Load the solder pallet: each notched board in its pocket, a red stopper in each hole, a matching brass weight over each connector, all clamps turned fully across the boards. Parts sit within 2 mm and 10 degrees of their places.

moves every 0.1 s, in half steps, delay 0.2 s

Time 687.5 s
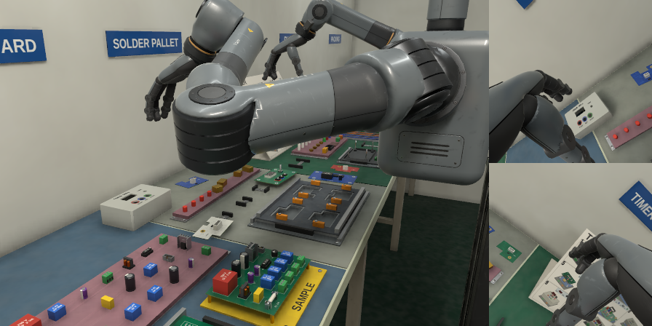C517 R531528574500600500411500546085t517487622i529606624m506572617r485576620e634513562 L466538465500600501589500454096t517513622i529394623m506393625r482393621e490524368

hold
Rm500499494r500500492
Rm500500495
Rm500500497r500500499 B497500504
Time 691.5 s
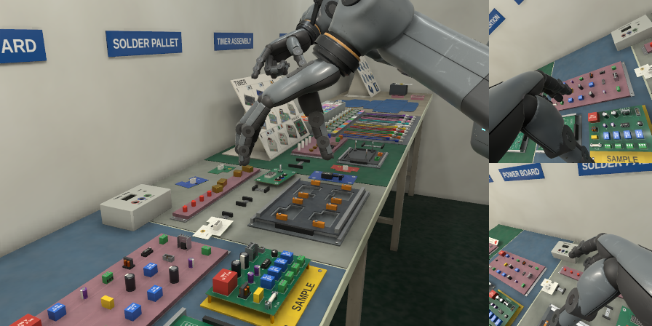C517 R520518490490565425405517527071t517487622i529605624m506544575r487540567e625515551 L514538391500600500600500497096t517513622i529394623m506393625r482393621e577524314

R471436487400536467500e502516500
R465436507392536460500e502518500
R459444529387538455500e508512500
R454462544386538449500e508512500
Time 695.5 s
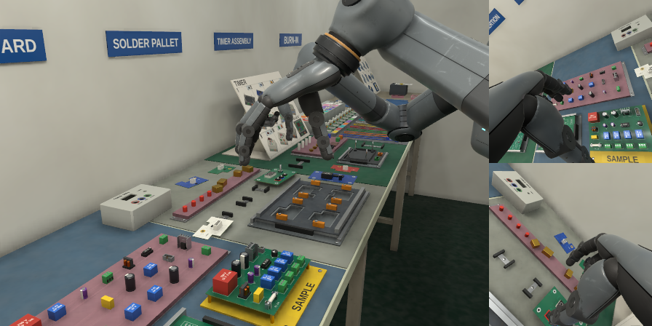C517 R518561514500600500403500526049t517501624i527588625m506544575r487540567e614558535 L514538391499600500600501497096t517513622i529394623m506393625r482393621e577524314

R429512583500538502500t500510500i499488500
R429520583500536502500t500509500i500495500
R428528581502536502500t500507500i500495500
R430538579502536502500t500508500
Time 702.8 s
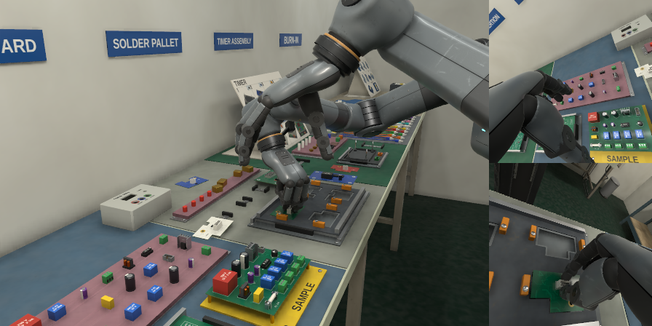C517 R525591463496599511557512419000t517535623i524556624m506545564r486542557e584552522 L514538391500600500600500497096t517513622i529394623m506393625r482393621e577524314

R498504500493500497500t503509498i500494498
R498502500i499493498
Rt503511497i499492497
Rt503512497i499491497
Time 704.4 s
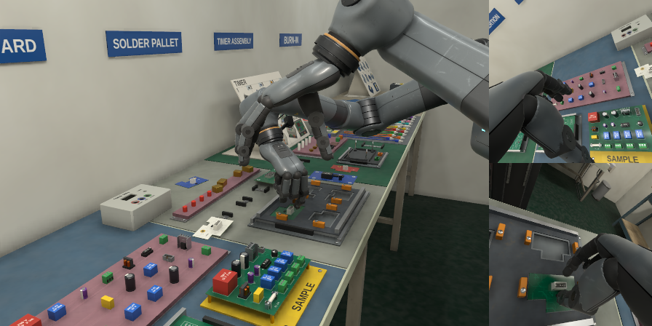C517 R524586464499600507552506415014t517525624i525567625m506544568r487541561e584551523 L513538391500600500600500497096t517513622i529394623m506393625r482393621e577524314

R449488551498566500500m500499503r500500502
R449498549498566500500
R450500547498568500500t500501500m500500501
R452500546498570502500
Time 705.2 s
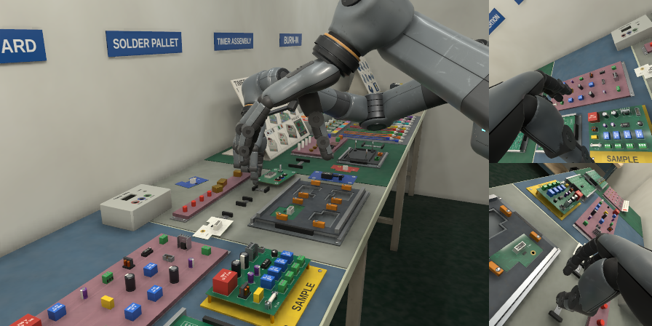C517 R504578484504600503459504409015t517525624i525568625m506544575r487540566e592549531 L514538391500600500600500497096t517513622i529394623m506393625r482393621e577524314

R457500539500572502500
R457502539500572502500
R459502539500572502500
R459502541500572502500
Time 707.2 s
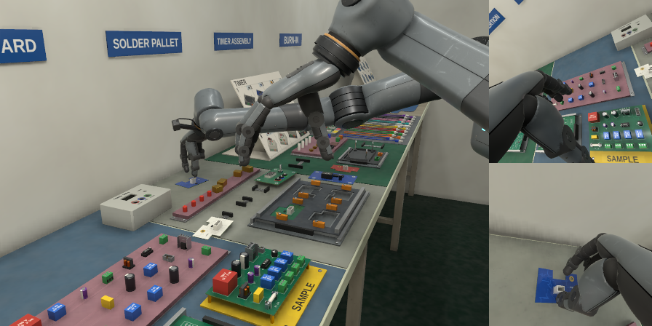C517 R462588525500600500456500590015t517525624i525568625m506544575r487540567e565540501 L514538391500600500600500497096t517513622i529394623m506393625r482393621e577524314

R505516503t500506500i500496500
R507530507i500496500
R505532505500500498500t500505500i500496500
R503524504t500505500i500496500
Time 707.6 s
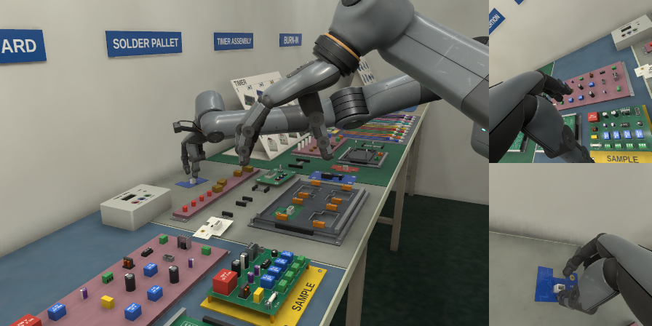C517 R463590526500600500456500590009t517529624i525565625m506544575r487540567e565541501 L514538391500600500600500497096t517513622i529394623m506393625r482393621e577524314

R500512500t500505500i500495500
Rt500505500i500495500
Rt500500499i500495500
Ri500495500
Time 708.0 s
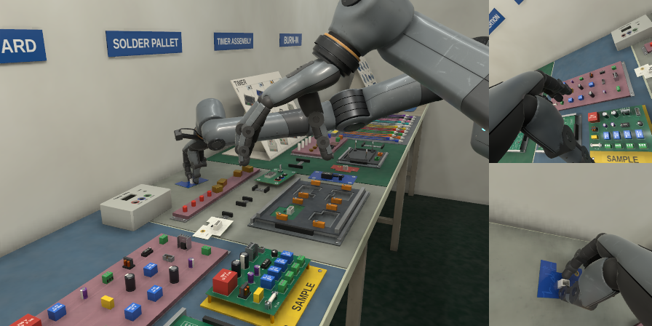C517 R463594526500600500456500590003t517533624i525561625m506544575r487540567e565542500 L514538391500600500600500497096t517513622i529394623m506393625r482393621e577524314

Rt500506499i500497499
Rt501511497i500495497m500500497r500500498
Rt501514497i499491496r500500497
Rm500500497r500500497
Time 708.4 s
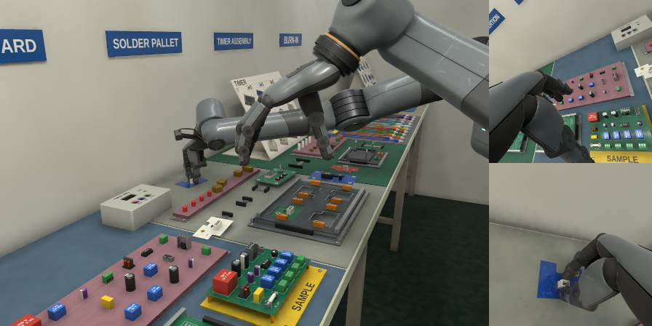C517 R463594526500600500456500590001t517533624i524557625m506544575r487540567e565542500 L514538391500600500600500497096t517513622i529394623m506393625r482393621e577524314

Rm500500497r500500497
R500498502t502512496m500500497r500500497
R500492502m500500497r500500497
R500484500
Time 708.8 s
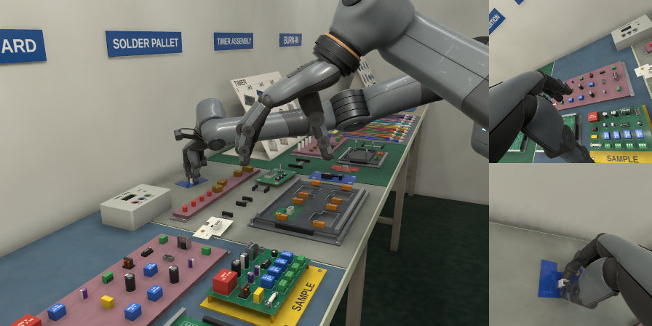C517 R463594526500600500456501590000t516535624i524557625m506544570r487540562e565542500 L514538391500600500600500497096t517513622i529394623m506393625r482393621e577524314

R500478500t502510497i499493497m500500497r500500497
R500478500t502507498i500496498m500500497
R500480500t502506498i500497499r500501499
R500488500r500502500
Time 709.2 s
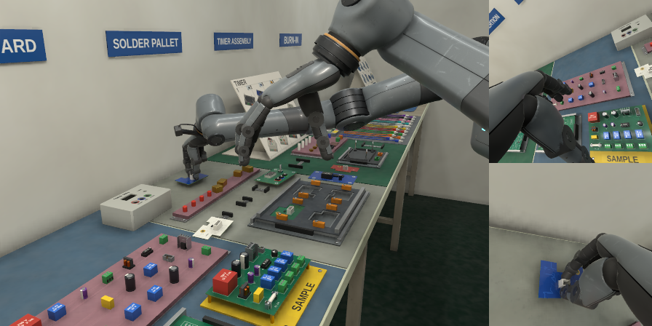C517 R463592526501600500456500590000t516535624i524557625m506544568r487540560e565542501 L513538391500600500600500497096t517513622i529394623m506393625r482393621e577524314

Rm500500501r500501501
Rt501504499i499495498
hold
hold
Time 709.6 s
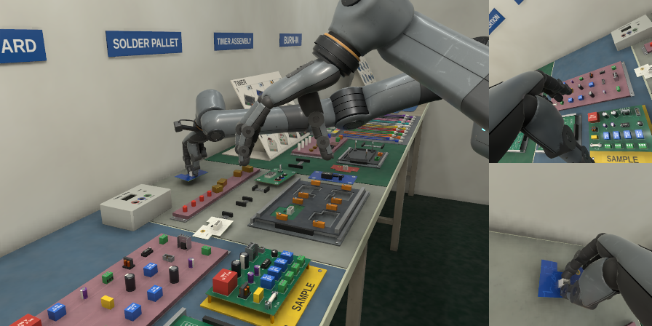C517 R463589526500600500456500590000t516537623i525558625m506544566r487542559e565541502 L514538391500600500600500497096t517513622i529394623m506393625r482393621e577524314

R502492500t501505499e501494504 L500492500e500496500
R500480500e501480504 L500480500e500482500
R500466500i499495499e500468500 L502466500e500468500
R502454500e500462500 L502456500e498460500
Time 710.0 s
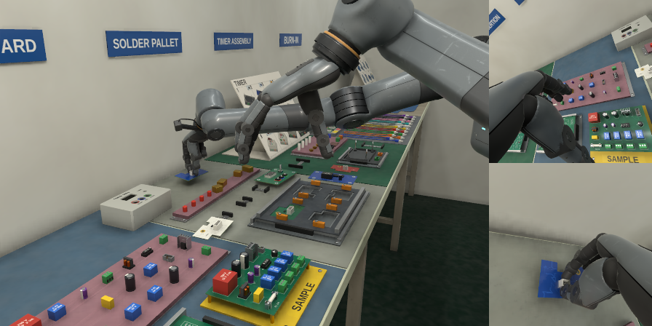C517 R463588526501600500456500590000t516536623i524558624m506544567r487542559e566541502 L513537391500600500600500497096t517513622i529394623m506393625r482393621e577524314

R502450500i499494498m500501499r500501499e500458502 L502452500e498456502
R500454502t501506498i499493498e500458502 L500454500e498458500
R500458500t502507498e500460500 L500458500e498460500
R500462500m500500499e500460500 L500462500e500462500
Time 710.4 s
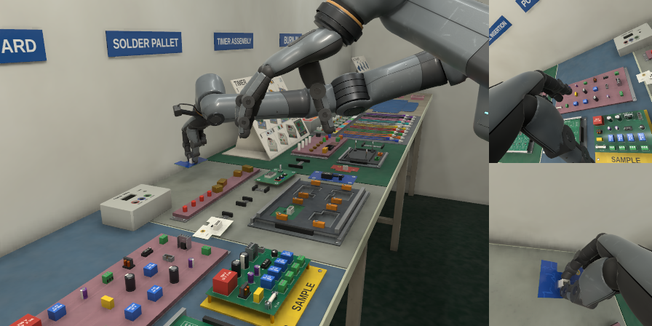C517 R463578526500600500456500590000t516536624i524557625m506544566r487542559e566533503 L514527391500600500600501497096t517513622i529394623m506393625r482393621e577515315

R500464500e500460500 L500462500e500460500
R500460500e500460500 L500462500e500460500
R500458500r500500499e500460500 L500460500e500460500
R500460500e500462500 L502460500e500462500
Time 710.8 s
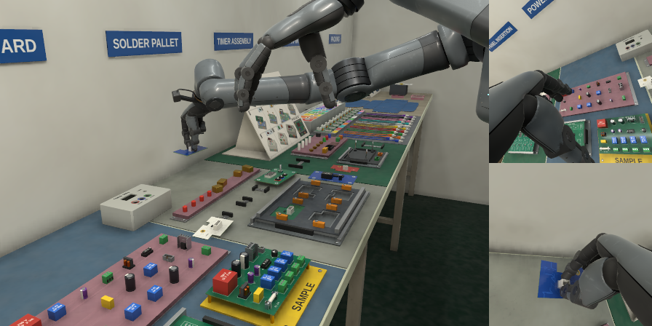C517 R463570526501600500456500590000t516537624i524557625m506545565r487542558e566524503 L513519391500600500600500497096t517513622i529394623m506393625r482393621e577506315

R500466500t502508498i500493497m500500499e500464500 L502464500e500464500
R500470500e500466498 L500470500e502466500
R500478500i500492497r500500499e501470496 L500480500e504472497
Re502484498
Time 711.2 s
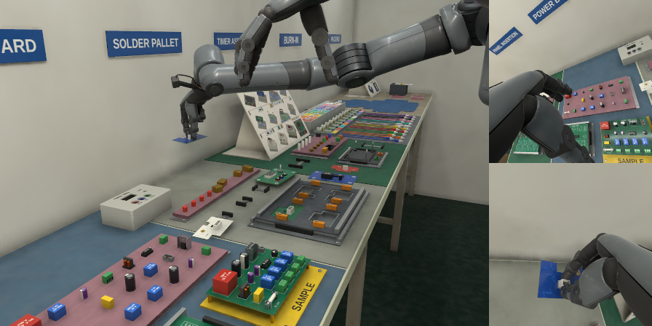C517 R463561526501600500456500590000t516537624i524557625m506545564r486542557e565515503 L514510391500600500600500497096t517513622i529394623m506393625r482393621e577498315

hold
Rm500500499
Rt502509497
Ri499491497
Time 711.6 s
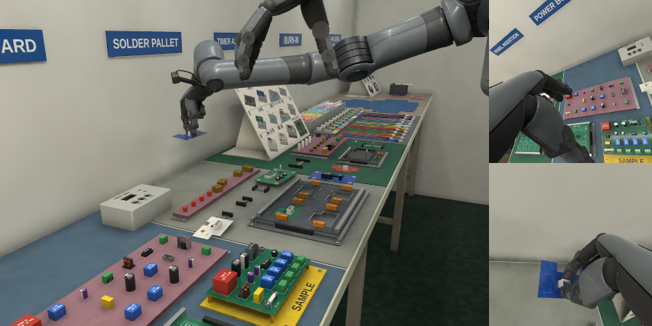C517 R463559526500600500456500590000t516537624i524557625m506545564r486542556e565511502 L514509391500600500600500497096t517513622i529394623m506393625r482393621e578494314

R506498499500496500500
R523498493500486500500
R544500485500472500500i499490496
R564500481500452502500t502510497e584566573
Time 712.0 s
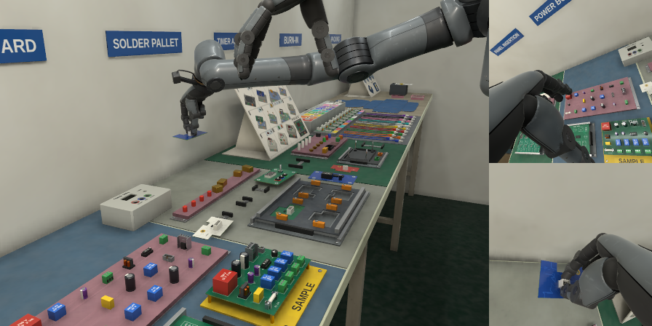C517 R464559525501600500453500588000t516537623i524557625m506545563r486542556e566512503 L513508391500600500600500497096t517513622i529394623m506393625r482393621e577494314

R575498479500438502500e598562574
R575496479500430502500
R571498476500426500500
R565500477500426500500
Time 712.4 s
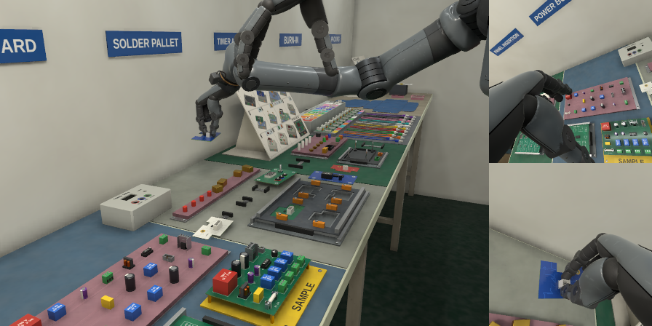C517 R478559521499600501424499564000t516537623i524557624m506545563r486542556e583525518 L514508391500600500600500497096t517513622i529394623m506393625r482393621e577494314

R561502478500426500500
R559504480498424500500
R557504480498422498500
R557504480498422500500
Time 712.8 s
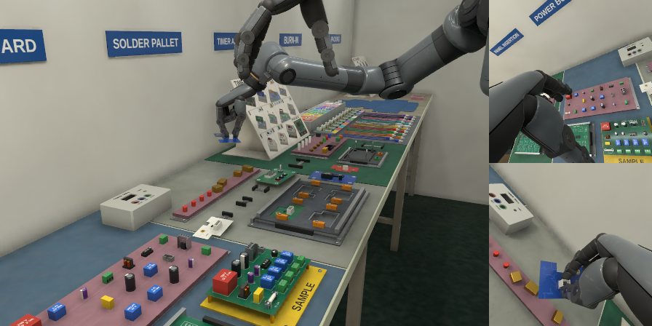C517 R490559517499600501402498521000t516537623i524557624m506545563r486542556e602527532 L514508391500600501600500497096t517513622i529394623m506393625r482393621e577494314

R555504481498424500500
R553506481498424498500
R554508483498422498500
R554510483498422500500
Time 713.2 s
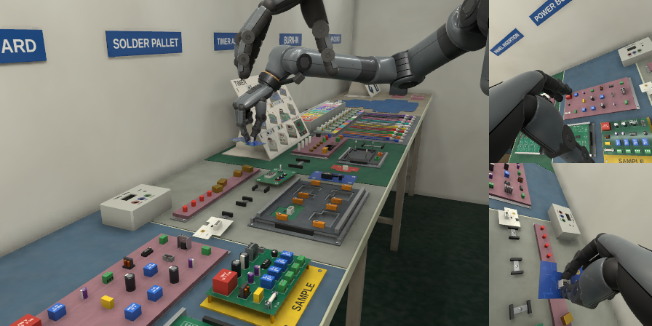C517 R503561512498600500407499463000t516537623i524557624m506545563r486542556e613521540 L514508391500600500600500497096t517513622i529394623m506393625r482393621e577494314

R554512483498424500500
R555514481498424498500
R555516481498424498500
R553522481497424496500
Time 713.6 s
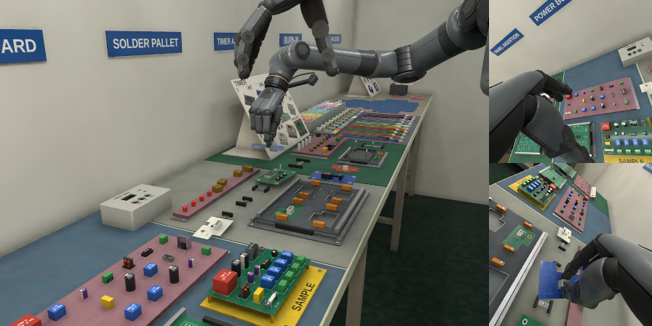C517 R517563508499600499449499414000t516537623i524557624m506545563r486542556e615517542 L514508391500600500600500497096t517513622i529394623m506393625r482393621e577494314

R553526479497424496500
R553534481498426498500
R551544482500428498500e476502491
R546558483500432498500e471506487
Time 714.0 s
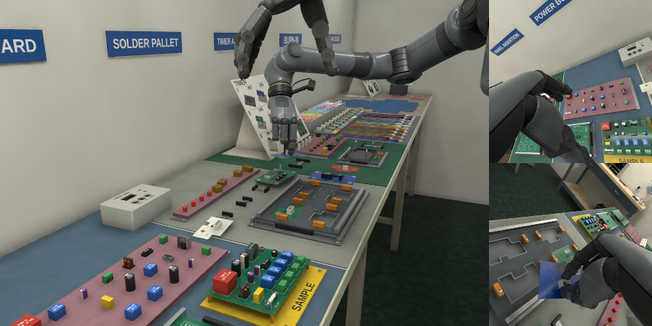C517 R529568503501600498503498400000t516537623i524557624m506545563r486542556e611518541 L514508391500600500600500497096t517513622i529394623m506393625r482393621e577494314

R535566489500440498500
R519562494500458498500
R507548496500474498500
R502524498
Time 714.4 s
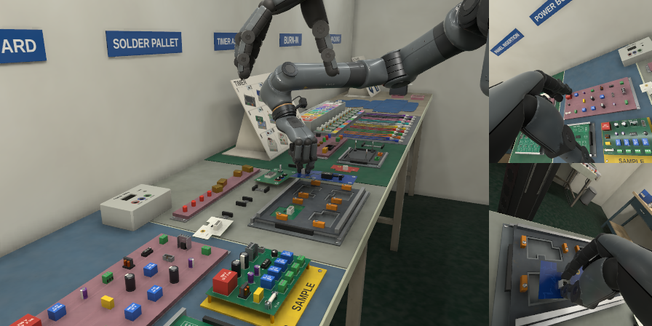C517 R538582500503600498549497413000t516537623i524557624m506545563r486542556e606520538 L514508391500600500600501497096t517513622i529394623m506393625r482393621e577494314

R500506500t504510497i499490496
hold
hold
R504512497505498503500
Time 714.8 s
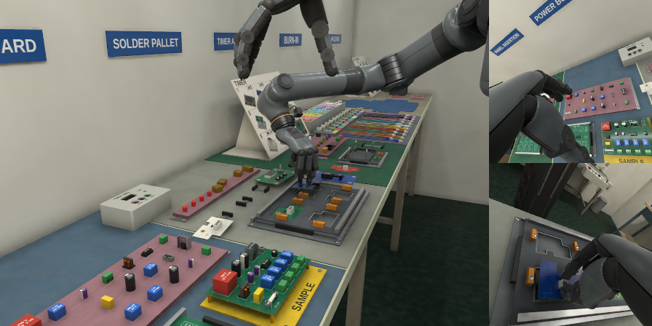C517 R538586500504600498556496417000t516537623i524557624m506545563r486542556e604523536 L514508391500600500600500497096t517513622i529394623m506393625r482393621e577494314

R503522495509496506500
R503520495
R502512498
R500506500502500500500
